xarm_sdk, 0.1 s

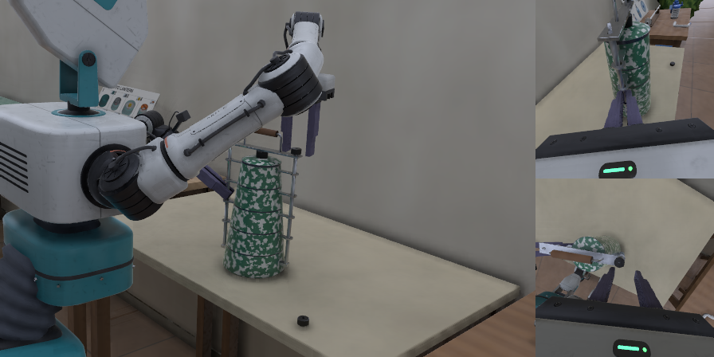R 484 -198 320, 7 7 -100, 33 -94 -4, 46. L 448 -1 174, 43 -71 -57, -86 -50 -2, 8. Base. Camera -464 -1113 588, 66 70 -25, 74 -67 6
right.set_servo_cartesian([483.8, -198.0, 319.8, -177.8, -5.1, 19.0])
right.set_gripper_position(304)
left.set_servo_cartesian([448.4, -1.1, 174.3, -178.0, -55.5, -61.4])
left.set_gripper_position(55)
base.move(0.0, 0.0, 0.0)

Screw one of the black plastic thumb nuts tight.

right.set_servo_cartesian([484.1, -197.7, 320.8, -178.3, -4.8, 19.1])
right.set_gripper_position(224)
left.set_servo_cartesian([448.2, -1.5, 176.7, -177.8, -55.7, -61.6])
left.set_gripper_position(0)
base.move(0.0, -0.1, 0.0)
